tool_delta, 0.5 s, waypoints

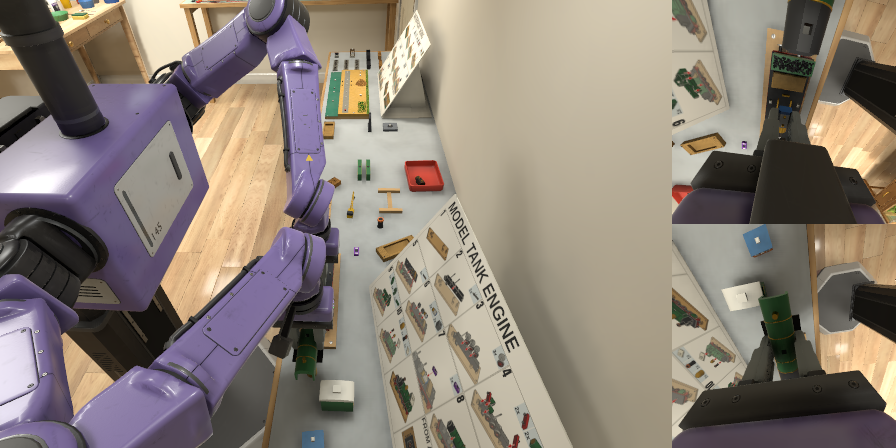R -67 590 334, 0 100 0, -100 0 6, 32. L -60 604 481, -1 100 0, -100 -1 7, 17. Base. Camera 701, -2 69 73, 100 3 0

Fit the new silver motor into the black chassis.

R499500499500500500490 L503500522501501499483 B500500500
